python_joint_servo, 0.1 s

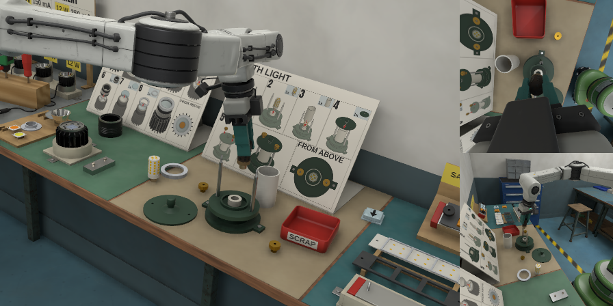R joints 85 91 -99 87 -102 79 -97, 733 -380 1039, 5 -22 -97, -98 -20 0, 26. Torso joints 522. Camera -275 -771 1552, 83 35 -44, 43 -90 10
arm.servo_j([1.481, 1.588, -1.732, 1.516, -1.775, 1.372, -1.694])
arm.gripper.move(0.026)
torso.move(0.522)

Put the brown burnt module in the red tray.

arm.servo_j([1.477, 1.656, -1.679, 1.448, -1.695, 1.428, -1.755])
arm.gripper.move(0.000)
